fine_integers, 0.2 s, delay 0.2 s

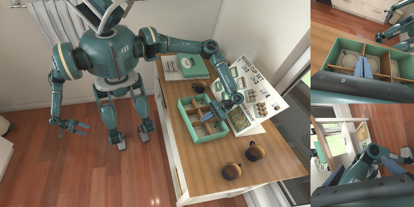R 105 -315 608, 40 77 -50, -17 -47 -86, 110. L 453 378 865, -9 -74 -67, -99 11 1, 2. Base. Camera 801 -48 1616, -58 23 -78, 36 93 0
10495,-31483,60771,-20654,4336,-3346,11000,45331,37827,86497,16165,-17934,7160,187,0,0,0

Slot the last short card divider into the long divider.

10485,-31479,60778,-20654,4335,-3346,11000,45355,37821,84584,16184,-17960,7163,36,3,-1,5
